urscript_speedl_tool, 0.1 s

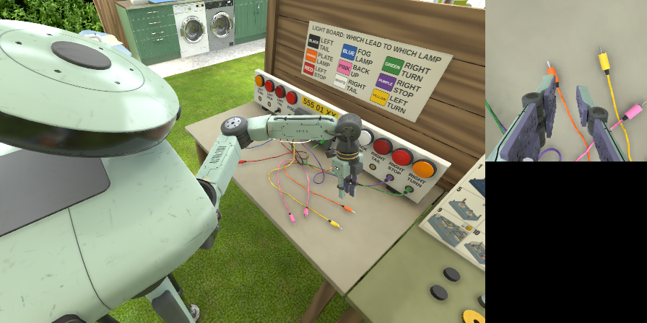R 353 633 524, 18 96 -19, -87 7 -48, 24. Base. Camera 1559, -1 68 73, 100 1 0

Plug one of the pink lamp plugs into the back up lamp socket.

speedl(in_tool([-0.043, 0.190, -0.016, -0.28, -0.02, 1.41]), a=5)
rq_move(204)
set_base([0.000, 0.000, 0.00])
